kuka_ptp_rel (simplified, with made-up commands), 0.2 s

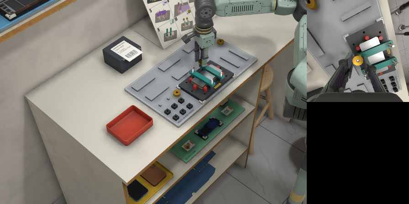R joints 64 112 -82 110 114 -90 163, 669 -36 931, 0 0 -100, -90 43 0, 27. Torso joints 605. Base. Camera -127 984 2080, 50 -46 -73, -72 -69 -5

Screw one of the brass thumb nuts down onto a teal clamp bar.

PTP_REL {A1 -0.27, A2 0.06, A3 -0.16, A4 -0.27, A5 0.15, A6 -0.30, A7 0.25}
GRIP(21.6)
